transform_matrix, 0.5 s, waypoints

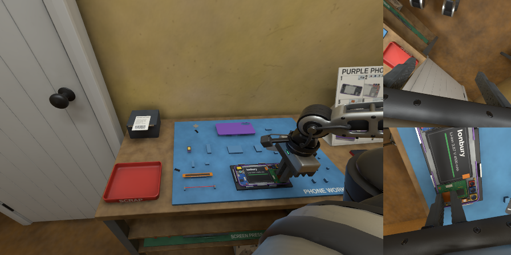R 190 -443 48, 0 0 -100, 85 -52 0, 13. L 300 150 305, 0 0 -100, 0 100 0, 110. Base. Head -35 39. Camera 110 -49 477, 63 -44 -64, -57 -82 0
right matrix: 0.522 0.853 0.001 0.190 0.853 -0.522 -0.003 -0.443 -0.002 0.002 -1.000 0.048; gripper: 0.013
left matrix: -1.000 -0.001 0.000 0.300 -0.001 1.000 0.000 0.150 0.000 0.000 -1.000 0.305; gripper: 0.110
base: 0.000 0.000 0.000
head: -0.611 0.689

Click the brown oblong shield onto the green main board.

right matrix: 0.521 0.853 0.000 0.188 0.853 -0.521 -0.003 -0.444 -0.002 0.002 -1.000 0.041; gripper: 0.010
left matrix: -1.000 0.000 0.000 0.300 0.000 1.000 0.000 0.150 0.000 0.000 -1.000 0.305
head: -0.609 0.689
